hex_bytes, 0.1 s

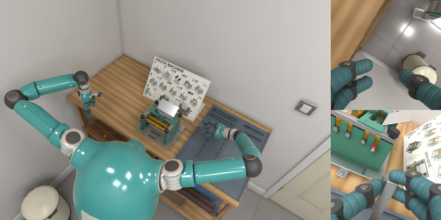R 290 1116 788, -77 38 52, 34 -44 83, 5, tips 0 -11 145, 12 12 146, -12 12 147. L -368 1049 844, 1 100 0, -5 0 -100, 30, tips 0 24 145, 12 -24 147, -12 -23 147. Base. Camera 1249, 5 78 63, 100 -6 0

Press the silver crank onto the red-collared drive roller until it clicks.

87E7DC8B37958CE7FFFFF800800800800800800800800800800800800800800800C17800800800800800800800800800800800800
